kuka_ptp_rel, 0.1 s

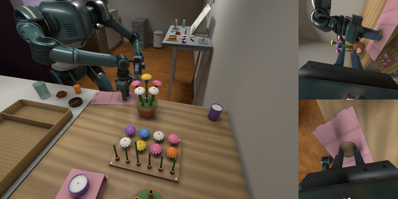R joints 86 21 -104 75 -90 74 -143, 527 -97 13, -1 0 -100, 31 -95 0, 31. L joints 40 38 -64 98 0 7 142, 531 6 115, 54 -84 1, 1 -1 -100, 20. Torso joints 358. Base. Camera 980 -561 517, -42 65 -64, 84 54 1

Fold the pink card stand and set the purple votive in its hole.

R: PTP_REL {A1 0.11, A2 0.06, A3 0.04, A4 0.15, A5 0.02, A6 0.10, A7 0.08}
R: GRIP(20.6)
L: PTP_REL {A1 -0.02, A2 0.02, A3 0.02, A4 0.06, A5 -0.01, A6 -0.02, A7 -0.01}
